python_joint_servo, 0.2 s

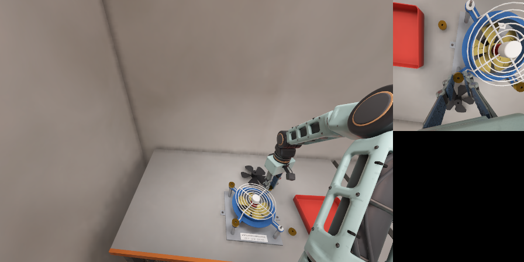R joints 37 43 26 101 -27 42 -21, 510 -152 917, 0 -1 -100, -42 91 -1, 27. Torso joints 422. Base. Camera 7 144 1575, 81 9 -59, 11 -99 0
arm.servo_j([0.642, 0.755, 0.453, 1.768, -0.478, 0.728, -0.371])
arm.gripper.move(0.027)
torso.move(0.422)
base.move(0.000, 0.000, 0.000)

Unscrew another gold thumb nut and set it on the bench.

arm.servo_j([0.727, 0.792, 0.568, 1.761, -0.587, 0.772, -0.810])
arm.gripper.move(0.019)
